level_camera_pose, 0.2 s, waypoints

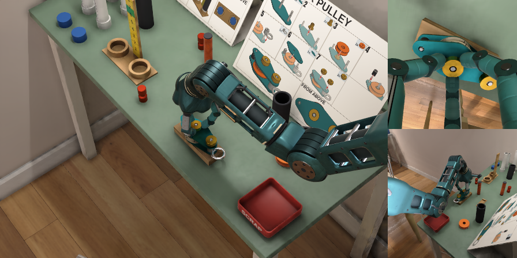R -33 1250 961, 0 100 0, 58 0 -81, 22, tips 0 -18 151, 17 10 152, -17 10 151. Base. Camera 1316, -2 80 60, 100 3 0
R492813490500600500558500419022t500500500i500500500m500500500 B500500500

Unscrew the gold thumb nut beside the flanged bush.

R492813490500600499557499418007t500506498i491495496m509495496
